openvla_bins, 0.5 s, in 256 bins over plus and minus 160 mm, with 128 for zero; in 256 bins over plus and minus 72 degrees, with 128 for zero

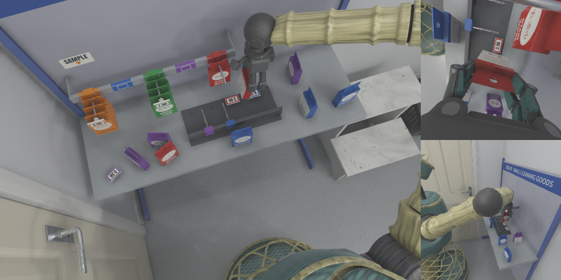R 136 -202 1060, 4 32 95, -19 -93 32, 69. Camera 1115, -5 -34 -94

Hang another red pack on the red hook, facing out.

94 166 104 124 162 203 152
